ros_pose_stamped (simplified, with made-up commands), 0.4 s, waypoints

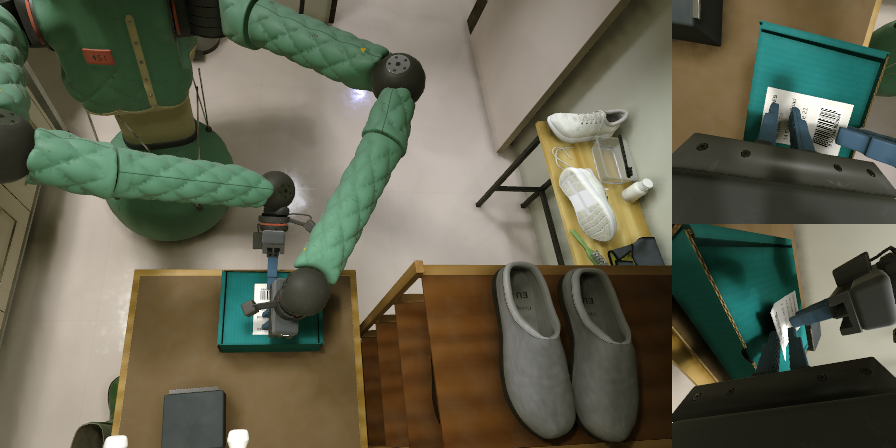R 788 262 129, 86 -20 -47, 46 -11 88, 13. L 866 238 119, -4 -32 -95, -97 23 -4, 16. Base. Camera 1095 181 1133, -38 23 -90, 25 96 14
right_pose: {position: {x: 0.7882, y: 0.2621, z: 0.1295}, orientation: {x: 0.673, y: 0.533, z: 0.317, w: 0.403}}
right_gripper: {position: 0.0130}
left_pose: {position: {x: 0.8662, y: 0.2376, z: 0.1189}, orientation: {x: 0.609, y: -0.776, z: 0.116, w: 0.115}}
left_gripper: {position: 0.0164}
base: {forward: 0.0000, left: 0.0000, turn_left: 0.000}

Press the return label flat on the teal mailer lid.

right_pose: {position: {x: 0.7460, y: 0.2725, z: 0.1513}, orientation: {x: 0.673, y: 0.533, z: 0.317, w: 0.403}}
left_pose: {position: {x: 0.8657, y: 0.2376, z: 0.1195}, orientation: {x: 0.609, y: -0.776, z: 0.116, w: 0.114}}
left_gripper: {position: 0.0163}
base: {forward: 0.0001, left: 0.0000, turn_left: 0.000}
